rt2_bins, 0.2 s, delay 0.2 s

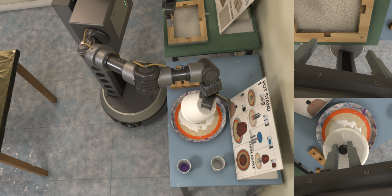R 631 -369 232, 1 1 -100, -19 -98 -1, 20. L 361 139 214, 0 0 -100, 0 -100 0, 110. Camera 660 -912 1549, -23 37 -90, 97 21 -16

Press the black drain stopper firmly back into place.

0 128 132 128 121 129 130 255 128 128 128 128 128 128 0
